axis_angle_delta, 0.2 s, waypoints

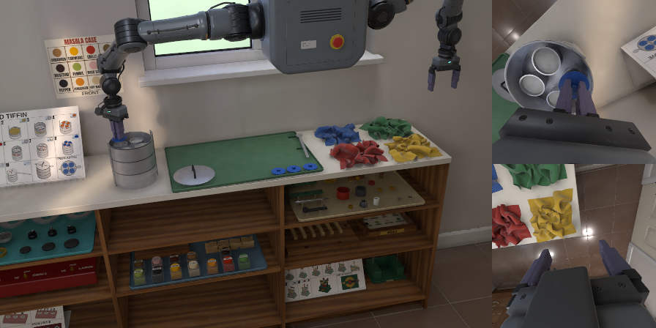R 167 -627 1125, 0 0 -100, 0 -100 0, 94. L 291 689 1035, 0 0 -100, 73 69 0, 14. Base. Camera -1623 566 1822, 87 -17 -45, -22 -98 -4

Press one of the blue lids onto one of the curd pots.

right position: 0.0 0.0 0.0
left position: 0.1 -0.1 -1.4; rotation: 0.18 -0.97 0.15 0.1; gripper: 0.0
base: 0.0 0.0 0.0
